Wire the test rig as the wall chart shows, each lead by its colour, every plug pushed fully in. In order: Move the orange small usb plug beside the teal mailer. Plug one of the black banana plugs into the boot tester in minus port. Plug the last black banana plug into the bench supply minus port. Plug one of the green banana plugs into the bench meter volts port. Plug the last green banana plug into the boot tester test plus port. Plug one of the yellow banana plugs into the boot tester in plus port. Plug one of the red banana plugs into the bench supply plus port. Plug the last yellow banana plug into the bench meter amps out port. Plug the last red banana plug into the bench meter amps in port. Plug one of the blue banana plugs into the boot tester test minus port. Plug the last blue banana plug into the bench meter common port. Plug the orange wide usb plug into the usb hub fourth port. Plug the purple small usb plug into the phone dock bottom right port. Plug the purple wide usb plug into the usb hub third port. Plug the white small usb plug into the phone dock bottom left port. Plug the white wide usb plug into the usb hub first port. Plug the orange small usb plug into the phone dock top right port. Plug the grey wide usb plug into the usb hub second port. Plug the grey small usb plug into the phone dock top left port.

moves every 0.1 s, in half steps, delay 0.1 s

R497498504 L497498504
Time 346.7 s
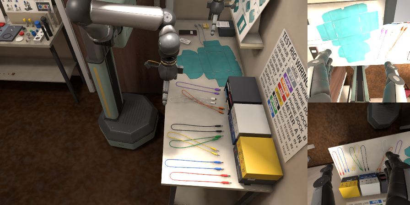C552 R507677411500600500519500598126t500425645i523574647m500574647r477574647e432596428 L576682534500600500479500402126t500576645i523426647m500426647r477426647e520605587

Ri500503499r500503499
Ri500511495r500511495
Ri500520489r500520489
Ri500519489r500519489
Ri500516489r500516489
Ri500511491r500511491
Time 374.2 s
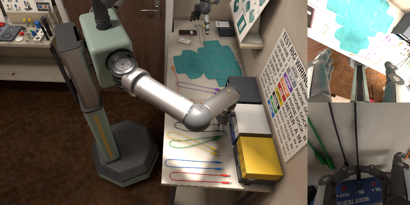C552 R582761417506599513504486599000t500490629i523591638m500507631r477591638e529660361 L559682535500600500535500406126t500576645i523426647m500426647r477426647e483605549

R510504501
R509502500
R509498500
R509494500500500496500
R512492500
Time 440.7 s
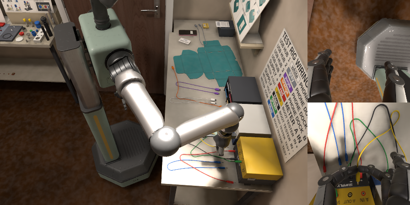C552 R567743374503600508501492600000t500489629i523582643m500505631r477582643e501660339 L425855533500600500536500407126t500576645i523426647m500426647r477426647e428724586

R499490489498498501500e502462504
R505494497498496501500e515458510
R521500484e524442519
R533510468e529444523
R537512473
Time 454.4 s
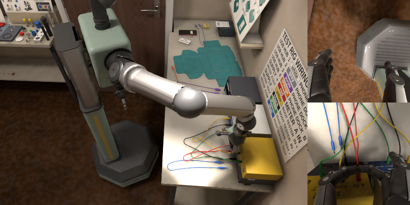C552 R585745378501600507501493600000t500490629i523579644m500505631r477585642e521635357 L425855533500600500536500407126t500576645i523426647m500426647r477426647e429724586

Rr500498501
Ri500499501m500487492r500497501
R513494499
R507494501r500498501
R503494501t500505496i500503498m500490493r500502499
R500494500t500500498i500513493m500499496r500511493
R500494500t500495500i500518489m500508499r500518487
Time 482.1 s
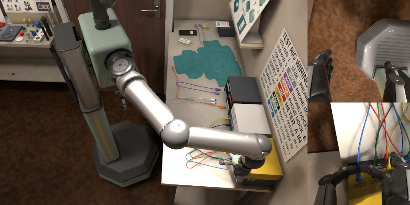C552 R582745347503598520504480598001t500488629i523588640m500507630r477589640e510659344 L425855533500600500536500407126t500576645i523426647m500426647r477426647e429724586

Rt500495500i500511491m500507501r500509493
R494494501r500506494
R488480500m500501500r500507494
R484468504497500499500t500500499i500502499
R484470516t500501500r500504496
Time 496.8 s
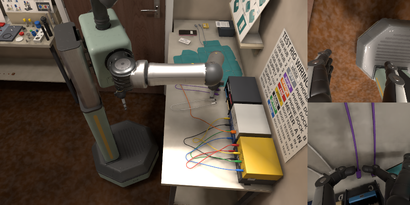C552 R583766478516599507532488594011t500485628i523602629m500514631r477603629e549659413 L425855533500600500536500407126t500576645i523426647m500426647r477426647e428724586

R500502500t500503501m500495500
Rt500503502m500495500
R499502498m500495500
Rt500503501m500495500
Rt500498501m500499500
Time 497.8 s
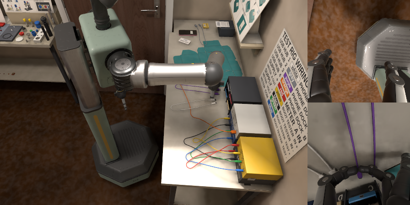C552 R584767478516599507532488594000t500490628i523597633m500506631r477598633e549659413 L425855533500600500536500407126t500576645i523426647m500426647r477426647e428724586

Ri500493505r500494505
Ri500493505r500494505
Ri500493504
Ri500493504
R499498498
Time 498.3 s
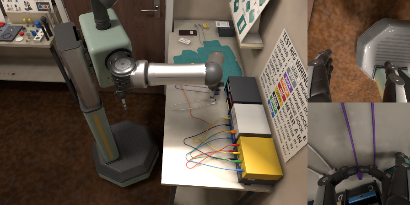C552 R584766478516598507532488594000t500490628i523590639m500506631r477589640e549659413 L425855533500600500536500407126t500576645i523426647m500426647r477426647e428724586

R498484496i500493504
R499468494500498500500
R495460482499496503500t500503499i500494503m500494497r500501499
R489466463498492505500t500502500i500498501m500496498r500503498
R485480435499484507500i500501499r500505497
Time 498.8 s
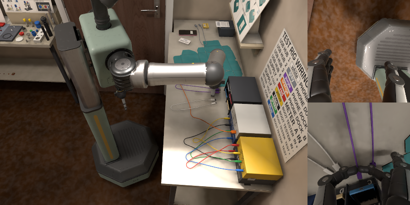C552 R583760475514599507530489595000t500489628i523582644m500505631r477587642e549655407 L425855533500600500536500407126t500576645i523426647m500426647r477426647e428724586

R485492415499480510500i500504498r500507495e488486433
R484498408497478511500t500503499i500505497m500495497e486484437
R490498419499480510500t500503498i500502499r500502498
R502500442498486508500t500504498i500499500m500494496r500497502
R517502465497492504500i500496502m500493496r500494504
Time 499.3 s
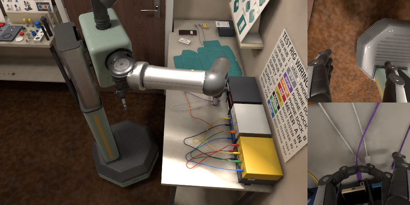C552 R580759454505600508513492599000t500489629i523585641m500505631r477592637e545652391 L425855533500600500536500407126t500576645i523426647m500426647r477426647e428724586

R527504483i500495503r500493504
R527504492t500502499i500499501m500496497r500497502
R519502497i500502499
Ri500504497
Ri500505497r500502499
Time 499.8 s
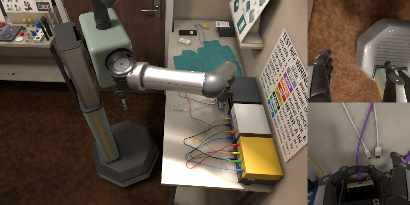C552 R586760451503600507510493599000t500490629i523583643m500506631r477587641e546653392 L425855533500600500536500407126t500576645i523426647m500426647r477426647e428724586

hold
R500498500r500503498
R506496499496500500500r500503498
R511494496491500500500
R510494497
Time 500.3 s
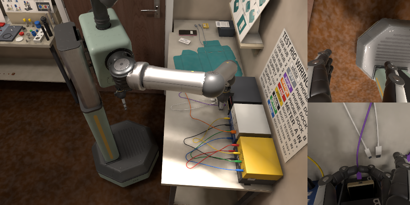C552 R587760450503600505510495599000t500490629i523587640m500506631r477591639e546653395 L425855533500600500536500407126t500576645i523426647m500426647r477426647e428724586

Ri500501499r500502499
hold
Rr500502498
hold
R500500500
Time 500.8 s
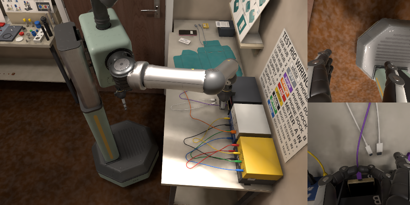C552 R588759450503600503510497599000t500490629i523588639m500506631r477591638e546653395 L425855533500600500536500407126t500576645i523426647m500426647r477426647e428724586

R502502499
R502502499
R504502498
R504500498
R503498501499498498500
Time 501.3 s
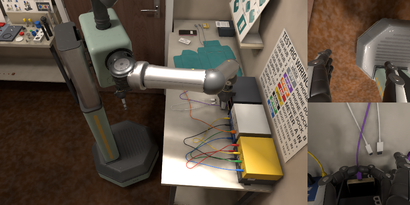C552 R589760450503600503510497599000t500490629i523588639m500506631r477589640e547653396 L425855533500600500536500407126t500576645i523426647m500426647r477426647e428724586

R504496500499492494500t500503499i500499501m500495497
R506494499500488491500t500503498i500497502m500494496r500504497
R511492499501490493500t500504498i500496503m500493496r500502498
R515492499502494495500t500505497i500494503m500492495r500501499
R521494497500496496500i500494503m500491495r500501499
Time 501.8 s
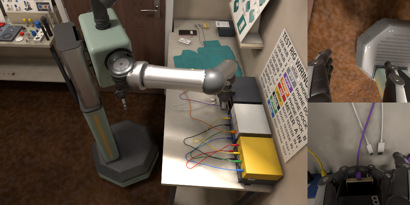C552 R589760450507600503503497600000t500489629i523585641m500506631r477588640e546652395 L425855533500600500536500407126t500576645i523426647m500426647r477426647e428724586

R526494497i500495503r500502499
R527496499i500496502
R527496499r500503498
hold
hold
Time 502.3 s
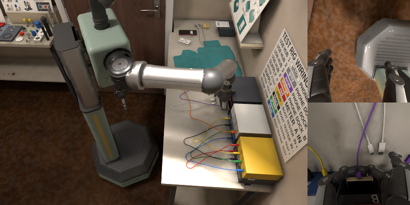C552 R589759449507600502502498600000t500489629i523578645m500506631r477588641e546652396 L425855533500600500536500407126t500576645i523426647m500426647r477426647e428724586

R518496499
R509496500
R500498500502500499500
R492498502
R483496502
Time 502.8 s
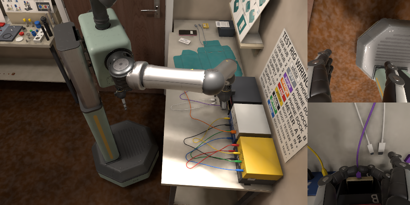C552 R589759450509600503502497600000t500489629i523578645m500505631r477587642e546652394 L425855533500600500536500407126t500576645i523426647m500426647r477426647e429724586

R478494501m500492495e498492496
R484496500t500504498i500501500m500495497
Rt500503498i500505498r500505497
R497500499i500507497r500506496
Ri500506496r500506496
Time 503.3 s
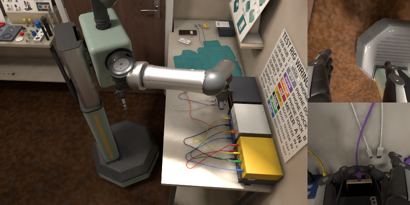C552 R586759450509600503502497600000t500489629i523581644m500505631r477589640e546651393 L425855533500600500536500407126t500576645i523426647m500426647r477426647e428724586

Ri500505497
hold
R500498500499502498500
R503498501497506495500
R505498502498510492500
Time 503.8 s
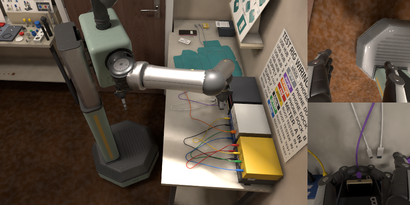C552 R587759450509600502503497600000t500489629i523587640m500505631r477593637e546651394 L425855533500600500536500407126t500576645i523426647m500426647r477426647e428724586

R505498502498512492500
R503498501497508495500i500501499r500501499
R500498500498504496500
hold
hold
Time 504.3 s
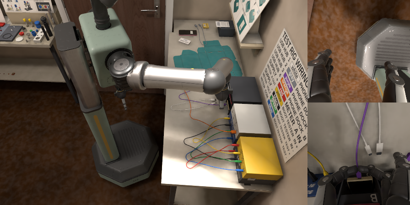C552 R588759450514599499510499599000t500489629i523588640m500505631r477592638e546651395 L425855533500600500536500407126t500576645i523426647m500426647r477426647e428724586

R501502502
R502504504
hold
hold
hold
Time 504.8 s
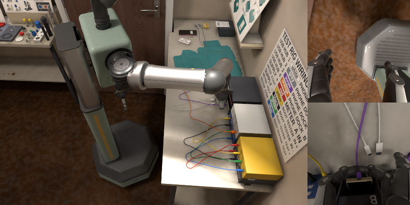C552 R588760451514599499510499599000t500489629i523588640m500505631r477591639e546652396 L425855533500600500536500407126t500576645i523426647m500426647r477426647e428724586

R499496498500500504500
R502496499500500509500
R503496501501500511500
R502498499502500508500
R502500499
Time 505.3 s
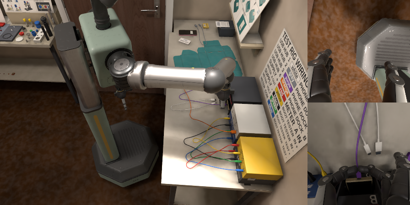C552 R589759451508600500510499599000t500489629i523588640m500505631r477591639e547652397 L425855533500600500536500407126t500576645i523426647m500426647r477426647e428724586

R504500498
R504500498500498500500
R504498498
R504496500499492498500t500504498i500499501
R505496502500488496500i500497502m500494496r500502498
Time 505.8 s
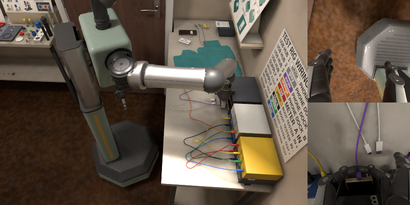C552 R589760451507600500507499600000t500489629i523588640m500505631r477591639e547652398 L425855533500600500536500407126t500576645i523426647m500426647r477426647e428724586

R510496501500490496500i500495503m500493496r500501499
R514494501501494497500t500505497i500494503m500492495r500500499
R521494500t500506497i500494503r500501499
R525494500t500506496i500495502m500491494r500502499
R526494502i500496502
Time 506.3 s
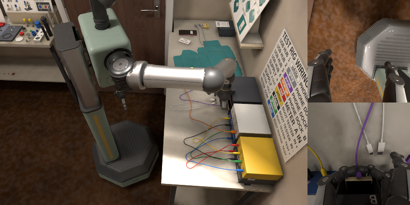C552 R590760450508600500502500600000t500488629i523580644m500505631r477586642e547652398 L425855533500600500536500407126t500576645i523426647m500426647r477426647e428724586

Rr500503498
hold
hold
hold
R516494505
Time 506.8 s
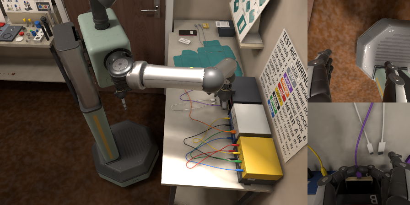C552 R590760450508600500502500600000t500488629i523578645m500505631r477587641e547652398 L425855533500600500536500407126t500576645i523426647m500426647r477426647e428724586

R507494505
R500496504
R490496503
R483496502
R479496500t500506497m500493495
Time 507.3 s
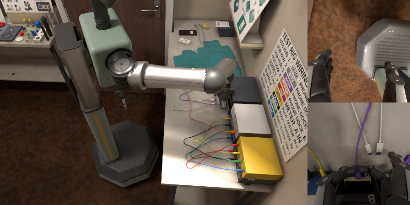C552 R588759451509600501502499600000t500488629i523578645m500505631r477587641e547652396 L425855533500600500536500407126t500576645i523426647m500426647r477426647e428724586

R486496499t500504498i500501500m500495497
Ri500504498m500496497r500505497e501496506
Ri500506497r500506496
Ri500507496r500506496
Ri500506497
